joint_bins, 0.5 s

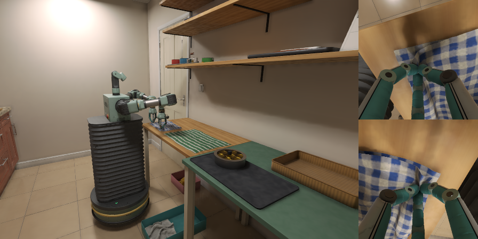R joints 101 23 -107 113 -112 89 76, 427 -65 34, -1 0 -100, -97 26 1, 0, tips 0 -7 146, 9 7 147, -4 2 145. L joints 98 44 -103 116 -117 96 57, 442 198 35, 0 -1 -100, 96 26 -1, 0, tips 0 7 147, 7 -4 146, -7 -5 147. Torso joints 261. Base. Camera -319 -1680 546, 49 84 -24, 86 -50 1

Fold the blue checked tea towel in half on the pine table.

128 128 128 128 128 128 128 48 128 128 128 128 128 128 128 128 128 128 128 128 128 128 128 127 50 128 128 128 128 128 128 128 128 128 128 128 128 128
